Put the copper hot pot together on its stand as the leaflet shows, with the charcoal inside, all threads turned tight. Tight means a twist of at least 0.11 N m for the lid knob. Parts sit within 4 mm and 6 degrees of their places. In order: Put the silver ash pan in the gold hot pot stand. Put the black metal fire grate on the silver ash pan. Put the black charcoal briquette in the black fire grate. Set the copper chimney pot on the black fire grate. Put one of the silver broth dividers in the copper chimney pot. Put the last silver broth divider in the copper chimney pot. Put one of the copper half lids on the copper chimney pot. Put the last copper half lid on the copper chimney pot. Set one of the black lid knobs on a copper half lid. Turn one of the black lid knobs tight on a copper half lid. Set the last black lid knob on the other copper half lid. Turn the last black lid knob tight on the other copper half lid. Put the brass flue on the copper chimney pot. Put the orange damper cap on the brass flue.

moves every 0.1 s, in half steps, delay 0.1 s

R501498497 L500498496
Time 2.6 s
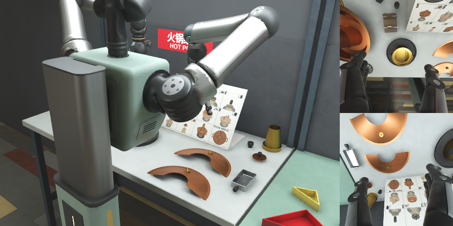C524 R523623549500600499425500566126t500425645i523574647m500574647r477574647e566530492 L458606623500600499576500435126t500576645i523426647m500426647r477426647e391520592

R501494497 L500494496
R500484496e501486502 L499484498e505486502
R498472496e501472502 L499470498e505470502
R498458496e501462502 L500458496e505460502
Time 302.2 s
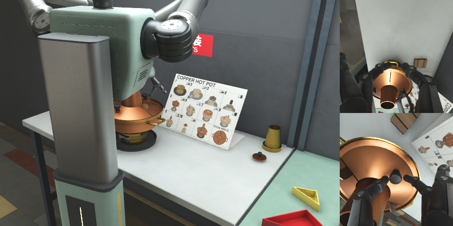C524 R467630607499600499596501526031t500474645i523596635m500523647r477598633e521518572 L404605634500600500562500578021t500520645i523398629m500481646r477397629e342510600

R502500496500532500500t500503499i500504496m500495498r500502499
R502500496500566500500t500507498i500501499m500489496r500497503
R502498496500594500500t500509497i500497503m500486495r500493506
R502498498500606500500t500509497i500495504r500492507
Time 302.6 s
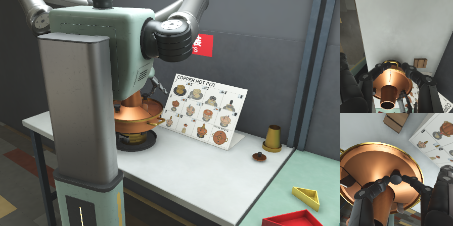C524 R467630606500600499600500494024t500477645i523598634m500519646r477601631e522520572 L403605634500600500562500578021t500520645i523398629m500481646r477397629e342510600

R500498496500608500500i500494504r500493506e512526503
R500498496500610500500t500510497i500495504m500487496r500493505
R500498496500608500500t500509497i500495503m500488496
R500498496498586500500t500505499i500499501m500494498r500499500
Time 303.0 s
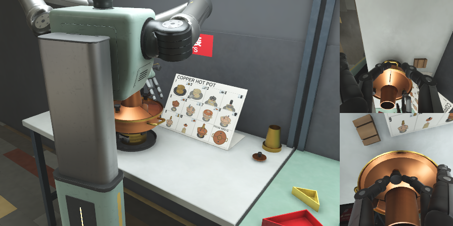C524 R467630606500600500563500422023t500478644i523591638m500518646r477591638e526526573 L404605634500600500563500578021t500520645i523398629m500481646r477397629e342510600

R500498498498552500500t500499500i500502498m500499500r500504497
R500498498500510500500m500501500r500503498
R502498496502468500500t500499500r500501500
R502498496502432500500t500499500i500504497r500501500
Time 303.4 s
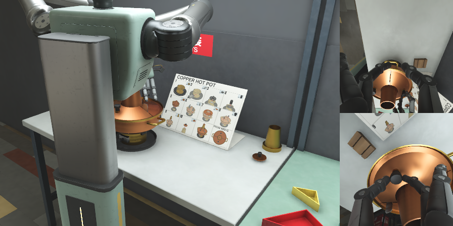C524 R467630606500600500540500408026t500477645i523589640m500520646r477593637e527530573 L404605634500600500562500578021t500520645i523398629m500481646r477397629e342510600

R502498498500408500500t500498500i500503498m500501500r500501499
R502498498500394500500t500498500m500502500e484470499
R502498498502390500500i500504497
R502500498502392502500i500504497m500502500r500504497
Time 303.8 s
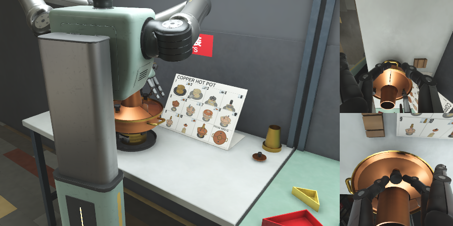C524 R467630606500600499590500457029t500475645i523590640m500521646r477591639e525525573 L404605634500600500563500578021t500520645i523398629m500481646r477397629e342510600

R502500498500392502500i500504497m500502500r500508494
R502498498502412500500t500503500i500512490m500498500r500512490e480472497
R502498498502450500500t500502500m500498500
R502498498500490500500t500506499i500508493m500491498r500504496
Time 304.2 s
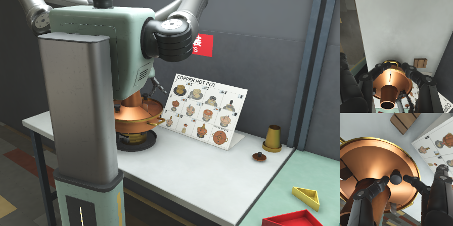C524 R467630607500600500597500526029t500475645i523594636m500522646r477598634e521518572 L404605634500600500562500578021t500520645i523398629m500481646r477397629e342510600

R502498496500532500500t500502500i500507494m500499500r500504496
R502498496500566500500t500502499m500497499
R502498496500592500500t500508498i500503498m500489497r500502498
R500498498500606500500t500513496i500497502m500481493r500499501
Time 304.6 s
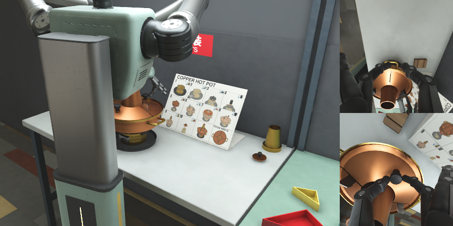C524 R468630606500600500600500495026t500477645i523600632m500520646r477598634e522519572 L404605634500600500562500578021t500520645i523398629m500481646r477397629e342510600

R500498496498612500500i500493506r500496503
R500498496498608500500m500483494r500495503
R500498496500608500500t500510497i500494505m500486495r500495503
R500498496500586500500t500505499i500498501m500493498r500500501e506520502
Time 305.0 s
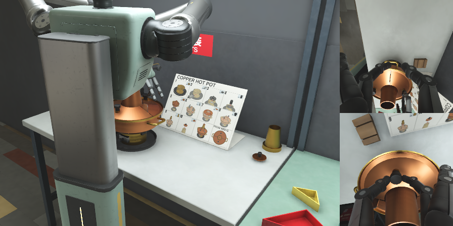C524 R467630606500600499563500422023t500478644i523594636m500518646r477592638e526527573 L404605634500600500563500578021t500520645i523398629m500481646r477397629e342510600

R500498496500552500500t500499500i500503498m500499500r500504498
R500498496500510500500m500501500
R502500498500468500500t500499500i500503498r500502499
R502500498502434500500t500499500i500504497
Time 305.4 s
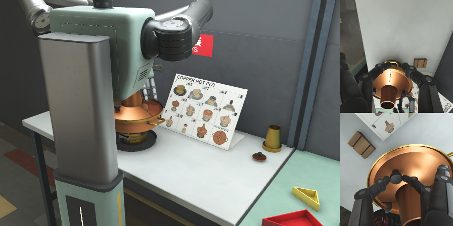C524 R467630606500600499540500408026t500476645i523594637m500520646r477595636e527530573 L404605634500600500563500578021t500520645i523398629m500481646r477397629e342510600

R502498498502408500500t500499500m500501500
R502498498500394500500t500497500m500502500
R502498498500390500500t500498500e484466497
R502498498502390500500i500501499r500501499
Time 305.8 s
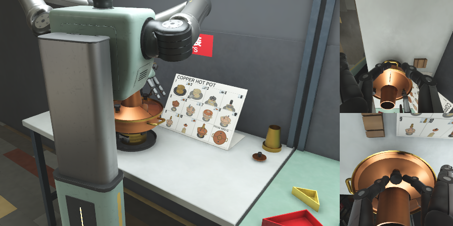C524 R467630606500600499590500456029t500475645i523597634m500522646r477595636e525525573 L404605634500600500562500578021t500520645i523398629m500481646r477397629e342510600

R502498498502390500500i500503497m500502500r500504496
R502498498500414502500t500504500i500506495m500498500r500508493
R502498498500448502500t500502500r500508493
R502498498500476500500t500507498i500504497m500490497r500505496
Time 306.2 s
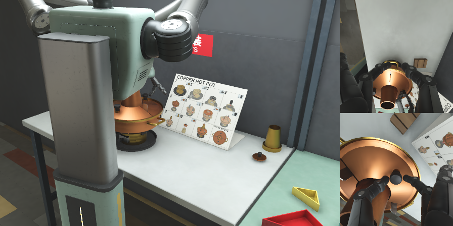C524 R467630607499600499597501526029t500475645i523598633m500522646r477597634e521518572 L403605634500600500562500578021t500520645i523398629m500481646r477397629e342510600

Rt500502500i500503497m500499500r500505496
Rt500504499i500501499m500496499
R502500496502500500500t500509498i500498502m500489497r500499500
Rt500513495i500494505m500482493r500495504
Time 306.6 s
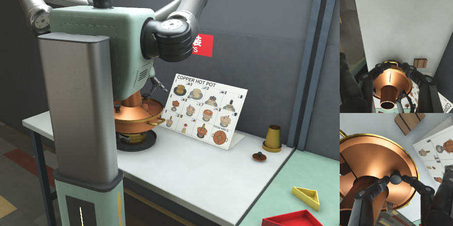C524 R467630607500600499595500532025t500477645i523602630m500519646r477601631e521517572 L403605634500600500563500578021t500520645i523398629m500481646r477397629e342510600

R502498498t500512496m500484494r500493506
R502498498500514500500t500511497i500494505m500486495r500495504
R502500498500538500500t500509497i500494505m500487496r500496503
R502500496500566502500i500493505m500488496
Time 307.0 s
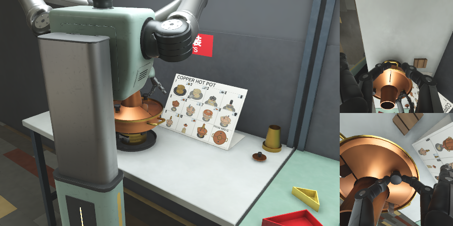C524 R468630607500600500597500524023t500478644i523595635m500518645r477593638e521518572 L404605634500600500562500578021t500520645i523398629m500481646r477397629e342510600

R502498496500592502500t500508498m500489497r500497502
R500500496498606500500m500490497
R500500496498610500500t500507498i500496502e506530506
R500498496500610500500m500491497r500499500
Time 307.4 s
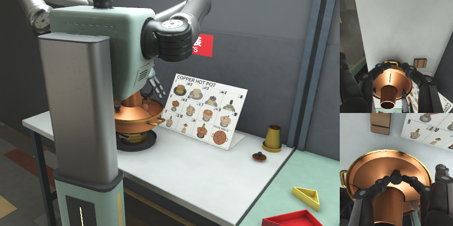C524 R468630606500600500589500455023t500478645i523589640m500519646r477589640e524524572 L404605634500600500563500578021t500520645i523398629m500481646r477397629e342510600

R500500496500610500500t500506498i500496502r500499501
R500500496500588500500t500503499i500500501m500496499
R500498496500550500500t500499500i500502499m500499500r500501500
R500500498500510500500m500501500
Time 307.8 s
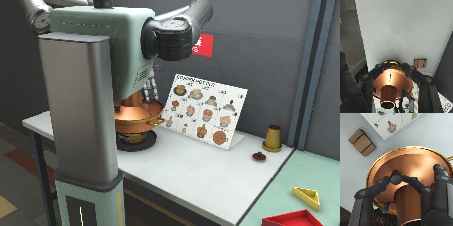C524 R467630606500600500538500408024t500478645i523586641m500519646r477588640e527529573 L404605634500600500562500578021t500520645i523398629m500481646r477397629e342510600

R500500498500468500500
R500498498500434500500t500499500m500501500
R502498498500408500500t500498500e488472499
R504498498502394500500t500497500m500502500
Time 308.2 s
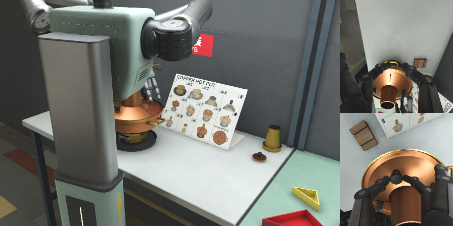C524 R467630606500600499565500424027t500476645i523587641m500522646r477587641e526528573 L403605634500600500562500578021t500520645i523398629m500481646r477397629e342510600

R502498498502390500500t500498500
R502498498500390502500i500503498m500502500r500504497
R502498498500392502500t500499500i500509494r500508494
R502498498502412500500t500503500i500515489m500497500r500515488
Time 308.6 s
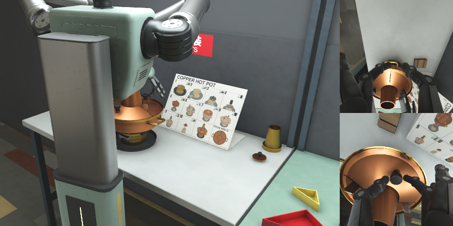C524 R468630606499600499600501497031t500474645i523589640m500523646r477588641e523522572 L404605634500600500562500578021t500520645i523398629m500481646r477397629e342510600

R502498498502448500500t500502500i500511491
R502498496500490500500t500507498i500504496m500490497r500509493
R502498496500532500500t500502500i500503497m500499500r500507494e500508502
R502500496500566500500t500504499m500496499r500504496
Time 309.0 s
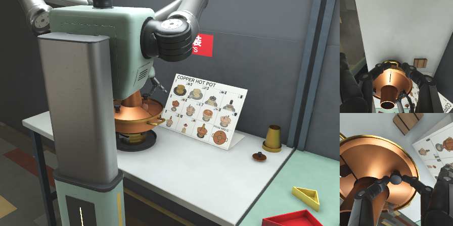C524 R468630607500600500597500525025t500477644i523598633m500519646r477598633e521518572 L403605634500600500562500578021t500520645i523398629m500481646r477397629e342510600

R502498496500594500500t500508498i500502498m500488497r500500499
R502498496500608500500t500513496i500498502m500481493r500496504
R500498496500610502500t500512496i500495504m500483493r500494504
R500498496500612502500t500511497i500495504m500485495r500495504e508528503
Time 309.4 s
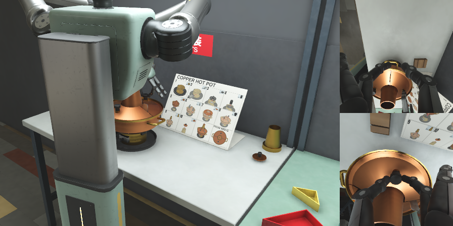C524 R468630606500600500589500455023t500478644i523596635m500518646r477596635e524523572 L404605634500600500563500578021t500520645i523398629m500481646r477397629e342510600

R500498496498608500500t500509497i500495504m500488496r500493505
R498498498498586500500t500505499i500499501m500494498r500498501
R500498498500552500500t500500499i500503498m500499500r500503498
R502498496500508500500t500499500m500500499
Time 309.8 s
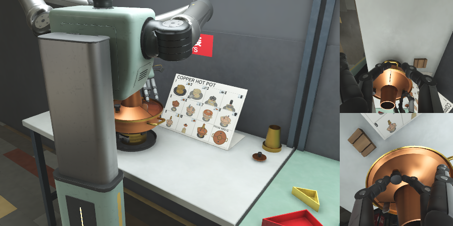C524 R467630606499600500538500408024t500478645i523592638m500519646r477590639e527529573 L404605634500600500563500578021t500520645i523398629m500481646r477397629e342510600

R502500496500468500500t500499500m500500499
R502500498502434500500t500499500
R502498498502408500500t500499500m500501500
R502498498502392500500t500497500m500503501
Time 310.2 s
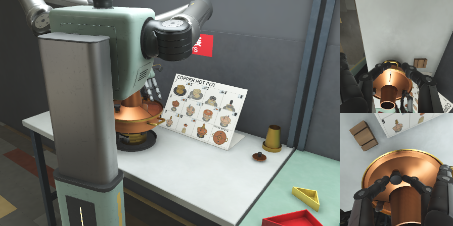C524 R467630606500600500566500425027t500476645i523595636m500520645r477595636e526528573 L404605634500600500562500578021t500520645i523398629m500481646r477397629e342510600

R502498498500392500500
R502498498500392500500i500502499r500501499e480466497
R502498498502394500500i500504497m500502500r500504497
R502498498502412500500t500504500i500507494m500497500r500508493
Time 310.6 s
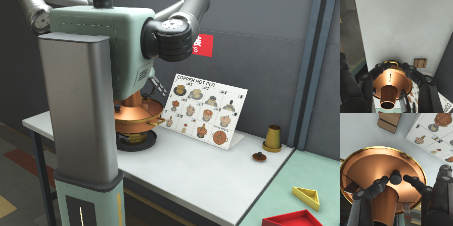C524 R468630607500600500600500498032t500473645i523596635m500523646r477595636e523521572 L404605634500600500562500578021t500520645i523398629m500481646r477397629e342510600

R502498498500450500500i500507494
R502498498500490500500t500505500
R502500496500532500500t500504499i500502498m500495498r500503497
R502498496500566502500t500507497i500497502m500489496r500499501
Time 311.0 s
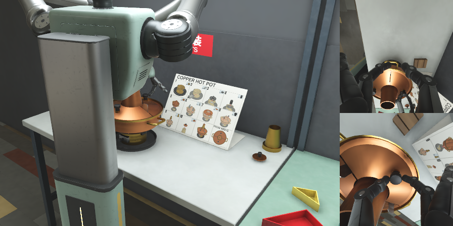C524 R468630607500600500597500525026t500476645i523602630m500520646r477600631e521518572 L403605634500600500562500578021t500520645i523398629m500481646r477397629e342510600

R502498496500594502500t500510497i500493506m500485495r500495504
R502498496500606500500t500509497m500487495r500493505
R500498496500612500500t500509497i500494505m500486495r500493505
R498498496498610500500i500493505m500487496r500493505
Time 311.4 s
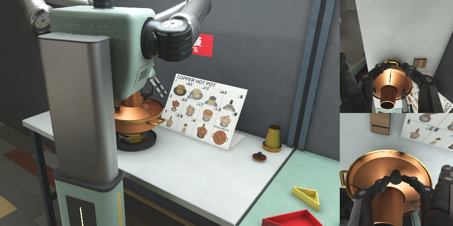C524 R468630606499600500589500455023t500478644i523597635m500518646r477594636e525524572 L404605634500600500563500578021t500520645i523398629m500481646r477397629e342510600

R498498496498608500500i500494504r500493504e504526504
R500498496500586500500t500504499i500499501m500494498r500498501
R502498498500552500500t500499500i500504497m500500499r500504497
R502498498500510500500m500501500
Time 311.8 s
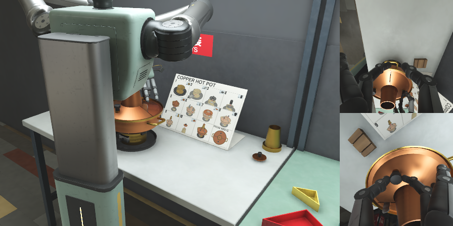C524 R467630606500600500538500408024t500477644i523592638m500519646r477588640e527529573 L403605634500600500562500578021t500520645i523398629m500481646r477397629e342511600

R502498496500468500500t500499500i500502498
R500498496500432500500t500499500m500500499
R502498498502408500500t500499500m500501500
R502498498502394500500t500498500
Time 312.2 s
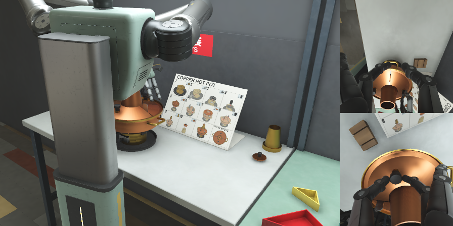C524 R467630606500600500566500425027t500476644i523591639m500521646r477593637e526528573 L404605634500600500562500578021t500520645i523398629m500481646r477397629e342510600

R502498498502390500500m500501500e484466497
R502498498502392500500t500499500i500505496m500502500r500501499
R502498498500394500500i500504497m500502500r500504497
R502498498500412500500t500503500i500512490m500498501r500510492
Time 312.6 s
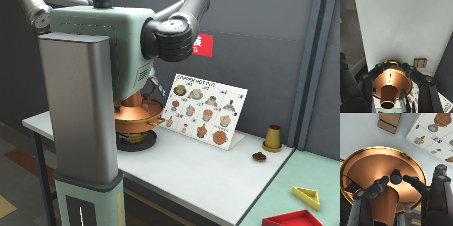C524 R468630606500600500600500498030t500474645i523591639m500522646r477593636e523521572 L404605634500600500562500578021t500520645i523398629m500481646r477397629e342510600

R502498498500448500500t500501500m500498500r500508494
R502498498500476500500t500506499i500508493m500491498r500502498
R502500498t500502500i500507494m500499500r500502498
Ri500505495m500497500r500501499
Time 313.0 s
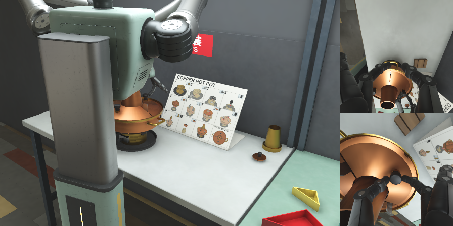C524 R468630607500600500595500532025t500476644i523597634m500519646r477600631e521518572 L404605634500600500562500578021t500520645i523398629m500481646r477397629e342510600

Rt500507498i500502498m500489497r500498502
Rt500513496i500497502m500481493r500494505
R500500496500514500500t500512496i500495504m500484494
R500500496502538500500t500511497i500495503m500485495r500494505
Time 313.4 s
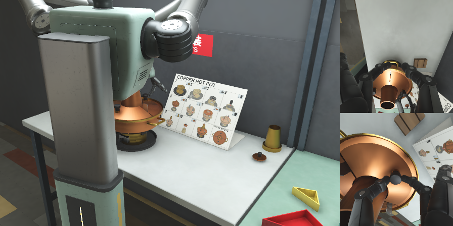C524 R468630607500600500595500531023t500477644i523595636m500518646r477598633e521518572 L404605634500600500563500578021t500520645i523398629m500481646r477397629e342510600

R500500496502566502500t500509498i500497502m500488496r500493505
R500498496500592502500t500508498i500498501m500489497r500493505
R502500496498606502500t500506498m500490497r500493504
R500500496498608500500t500505499m500492498r500493504
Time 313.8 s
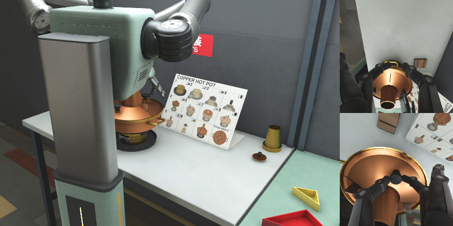C524 R467630606499600500597501475023t500478645i523586642m500518646r477590639e524522572 L404605634500600500563500578021t500520645i523398629m500481646r477397629e342510600

R502500496500612500500t500504499i500505497m500494498r500494503e508526503
R500500496500610500500i500507496m500495498r500496502
R500500498500586500500t500502499i500503498m500497499r500499500
R500500496500552500500t500501500i500497502m500499500r500503499
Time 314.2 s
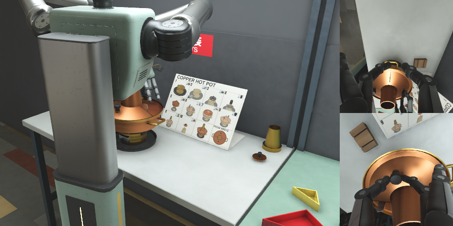C524 R467630606500600500548500412024t500477645i523588640m500519646r477584642e526528573 L404605634500600500562500578021t500520645i523398629m500481646r477397629e342510600

R502498498500510500500t500499500m500499500
R502498498500468500500t500499500m500501500r500502499
R502498498500434500500t500499500
R502498498502408500500t500498500i500501499m500501500r500501499
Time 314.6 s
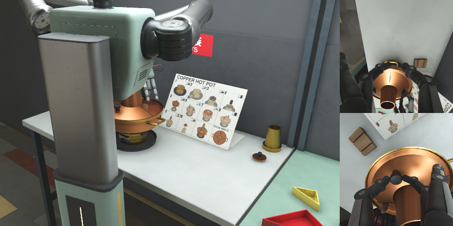C524 R467630606500600500551500414027t500476645i523585643m500521647r477587641e527529573 L404605634500600500562500578021t500520645i523398629m500481646r477397629e342510600

R502498498502392500500t500496500i500502499m500503500r500502498
R502500498500390500500t500497500r500502499
R502498498500390500500t500499500i500507495m500503500r500506496e480466497
R502498498502392500500i500509494r500509494
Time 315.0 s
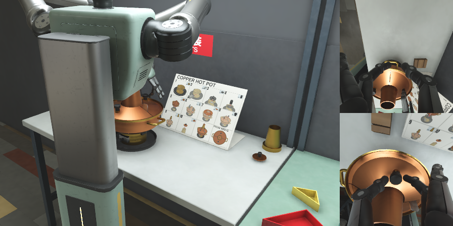C524 R468631606500600500598500478032t500473645i523585643m500523647r477589639e524524573 L404605634500600500562500578021t500520645i523398629m500481646r477397629e342510600

R502498496502414500500t500504500i500517487m500497500r500513490
R502498496500448500500t500502499m500497499
R502498498500476500500t500506498i500509493m500490497r500503497
Rt500503500i500504496m500498500r500503498
